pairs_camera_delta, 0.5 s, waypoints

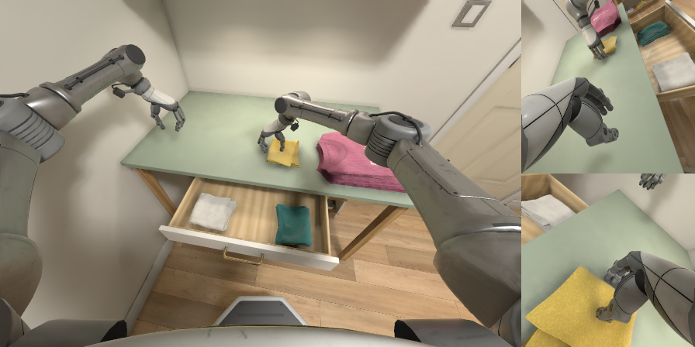R 57 -109 818, 15 67 73, -97 -4 24, 57, tips 13 15 134, 25 87 136, 7 88 136, -12 88 131. L -362 -187 725, -17 67 72, -96 4 -26, 36, tips 14 -25 134, 24 -77 135, 6 -76 135, -12 -77 131. Base. Head 0 49. Camera 1329, 0 -65 -76

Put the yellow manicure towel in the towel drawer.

R: position x=+5 y=+1 z=+0 rotation rx=+0.0 ry=-0.1 rz=+0.0 grip=-15 thumb thumb_x=+1 thumb_y=+8 thumb_z=+0 index index_x=+0 index_y=-8 index_z=+0 middle middle_x=+0 middle_y=-8 middle_z=+0 ring ring_x=+0 ring_y=-8 ring_z=+0 | L: position x=+0 y=+0 z=+0 grip=-1 thumb thumb_x=+0 thumb_y=-1 thumb_z=+0 index index_x=+0 index_y=+1 index_z=+0 ring ring_x=+0 ring_y=+0 ring_z=+0 | base forward=+0 left=+0 turn_left=+0.0 | head pan=-0.1 tilt=+0.0
